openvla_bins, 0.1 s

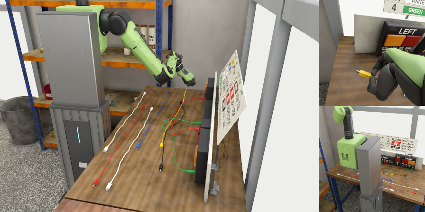R 201 -135 1708, 17 69 70, 75 37 -55, 0, tips 17 38 106, 19 54 108, 7 45 63, -11 43 55. Base. Camera 697, 0 -90 -44

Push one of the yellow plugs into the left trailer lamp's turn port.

127 126 128 133 146 137 0 128 125 130 128 130 130 128 128 128 128 128 128 128 128 128
